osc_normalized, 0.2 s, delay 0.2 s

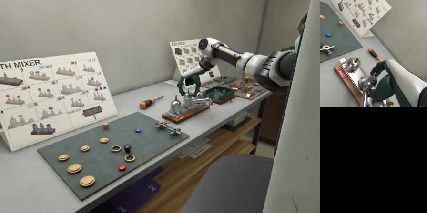R 462 -648 98, 0 0 -100, 99 13 0, 38, tips 15 20 124, 24 73 125, 6 73 125, -10 41 58, -22 41 52. Base. Camera 79 219 434, 48 -78 -39, -85 -53 2

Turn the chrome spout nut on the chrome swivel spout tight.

[-0.002, -0.003, 0.000, -0.004, 0.010, -0.153, 0.37, 0.001, 0.009, -0.002, 0.000, 0.000, 0.000, 0.000, 0.000, 0.000, 0.000, 0.000, 0.000, 0.000, 0.000, 0.000, 0.000, 0.000, 0.000]
